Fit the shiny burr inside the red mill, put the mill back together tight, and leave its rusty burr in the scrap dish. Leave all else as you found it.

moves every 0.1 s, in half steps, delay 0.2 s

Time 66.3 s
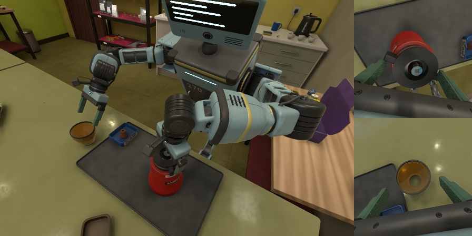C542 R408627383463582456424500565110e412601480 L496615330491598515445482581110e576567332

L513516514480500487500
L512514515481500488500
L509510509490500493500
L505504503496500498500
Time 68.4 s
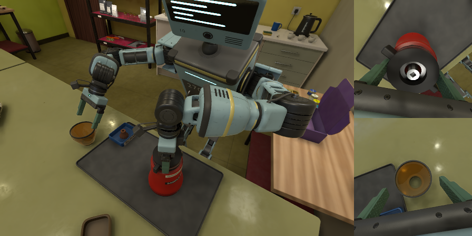C542 R407630382463582456424500565110e413602479 L497619333500600500511500599096e574566333

hold
L501520498500510500500
hold
hold
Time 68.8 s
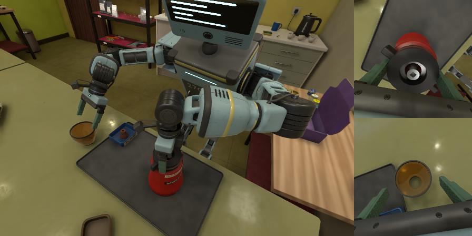C542 R407630382463582456424500565110e413602479 L497619333500600500522500598096e574567333

hold
hold
R498502495
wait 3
R492518489 L501512498500506500500
R486536479 L501506498500504500513
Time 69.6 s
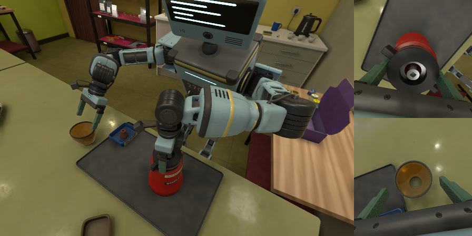C542 R407630382463582456424500565110e413602479 L497619333500600500522500598096e574567333

R483544476 L501502498
R482544477 L500500500
R482542477 L499494502
R481538479 L499492502
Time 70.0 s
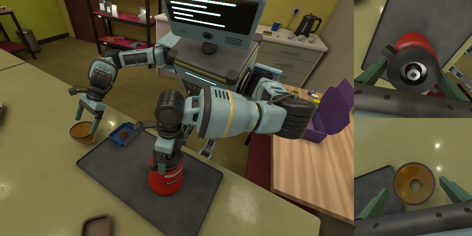C542 R404637378463582456424500565110e413605476 L498619332500600500523500597109e575567333

R488528485e503506490 L500484500
R494518490500500500486e501500494 L501476498
R496508495 L508460497499496502500
R498502499 L517452493498490504500
